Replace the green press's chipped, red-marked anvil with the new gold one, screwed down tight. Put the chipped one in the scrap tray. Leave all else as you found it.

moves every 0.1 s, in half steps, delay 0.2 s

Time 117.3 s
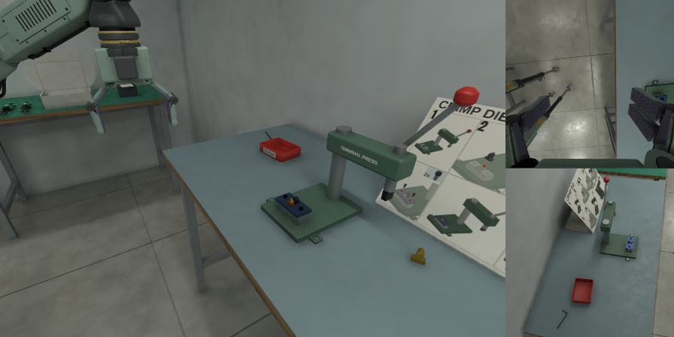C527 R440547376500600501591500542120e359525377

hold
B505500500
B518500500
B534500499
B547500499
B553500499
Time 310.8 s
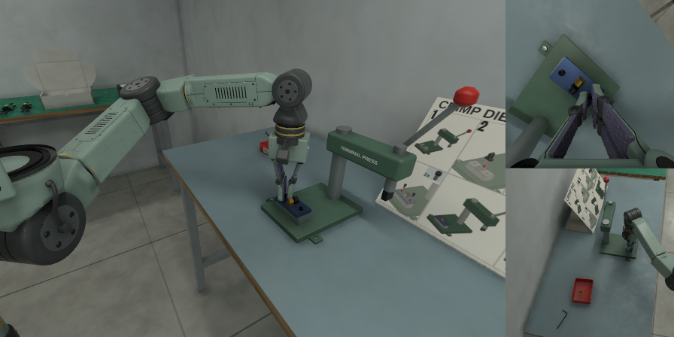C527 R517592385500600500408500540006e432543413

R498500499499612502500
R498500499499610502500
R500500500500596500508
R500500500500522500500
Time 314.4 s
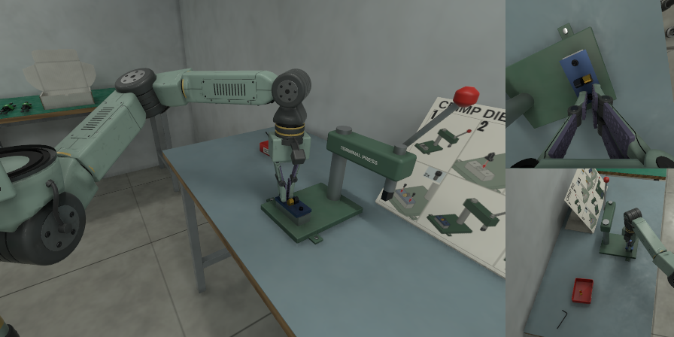C527 R517592385500600500403500478007e431538411

hold
hold
hold
R500500500499548502500
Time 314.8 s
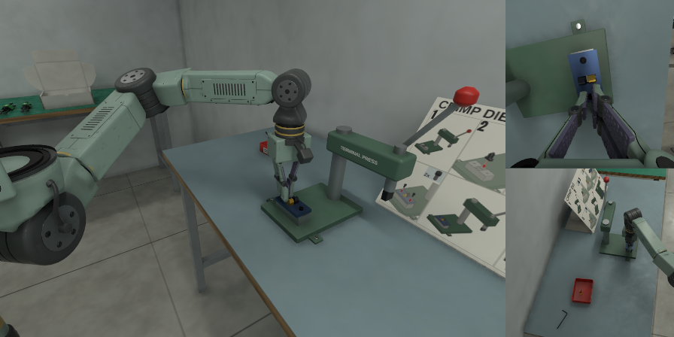C527 R517592385500600500406501466006e431537411

R501500498499594502500
R500500497500614500500
R500500497500614500500
R498500499500612500500
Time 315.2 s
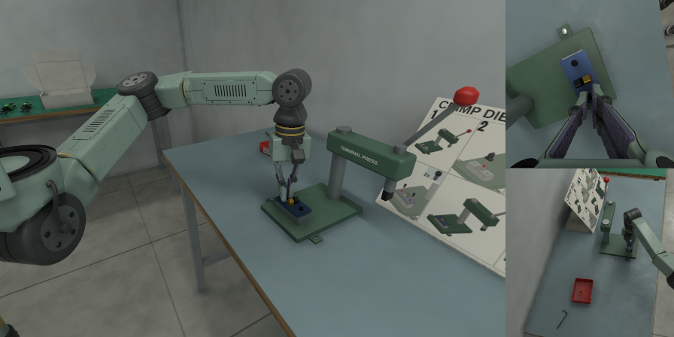C527 R517592385500600500400500498006e432540412

R498500499500616500500
R498500499500614500500e503512502
R498500499499612502500e498494499
R498500499499610502500
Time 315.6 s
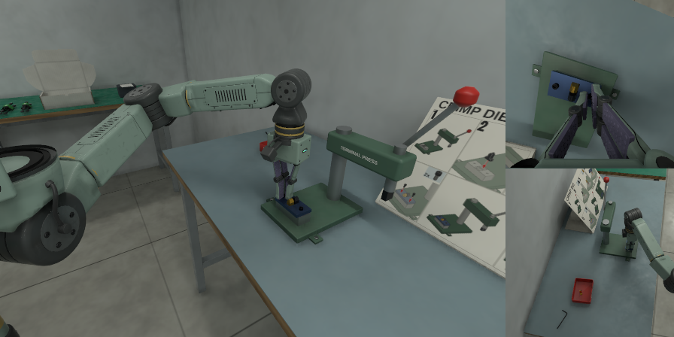C527 R517592385501600500433500574005e433547414

R498500499500596500508
R500500500500518500500
R500500500500436500500
R502502501500396500500
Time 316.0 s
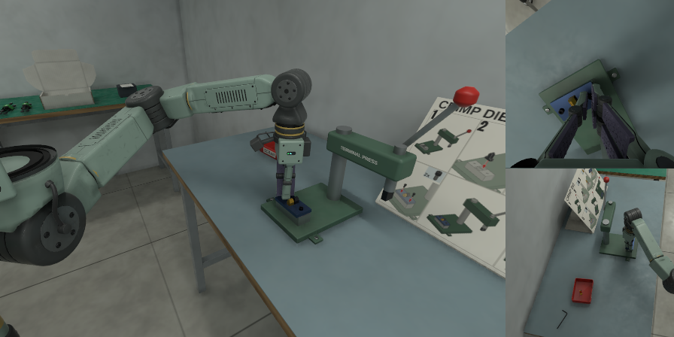C527 R517592385500600500505500600006e433549414

R502502501500388500500
R500500503500388500500
R500500500500388500500
R500500500500388500500e491462489
